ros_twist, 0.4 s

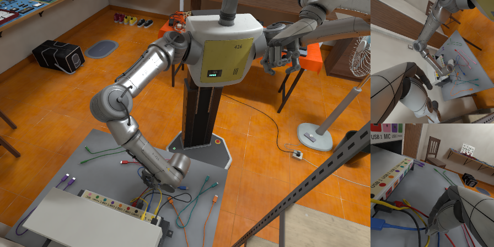R 475 -406 36, 18 -17 -97, -70 -72 0, 0, tips 19 44 123, 19 59 125, 6 47 80, -11 43 72. L 441 31 567, 51 0 -86, 13 99 8, 17, tips 16 -27 122, 17 -74 123, 7 -47 80, -11 -44 71. Base. Camera 879 -369 923, -63 17 -76, 21 98 4

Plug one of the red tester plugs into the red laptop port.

right_twist: {linear: {x: -0.023, y: -0.005, z: 0.095}, angular: {x: 0.00, y: 0.02, z: -0.11}}
right_gripper: {position: 0.000}
right_thumb: {thumb_x: 0.001, thumb_y: 0.019, thumb_z: -0.009}
right_index: {index_x: 0.003, index_y: -0.019, index_z: -0.009}
right_middle: {middle_x: 0.000, middle_y: 0.000, middle_z: -0.003}
right_ring: {ring_x: 0.000, ring_y: 0.000, ring_z: -0.005}
left_twist: {linear: {x: 0.000, y: 0.000, z: 0.000}, angular: {x: 0.00, y: 0.00, z: 0.00}}
left_gripper: {position: 0.017}
left_thumb: {thumb_x: 0.000, thumb_y: 0.000, thumb_z: 0.000}
left_index: {index_x: 0.000, index_y: 0.000, index_z: 0.000}
left_middle: {middle_x: 0.000, middle_y: 0.000, middle_z: 0.000}
left_ring: {ring_x: 0.000, ring_y: 0.000, ring_z: 0.000}
cmd_vel: {linear: {x: 0.000, y: 0.000}, angular: {z: 0.000}}
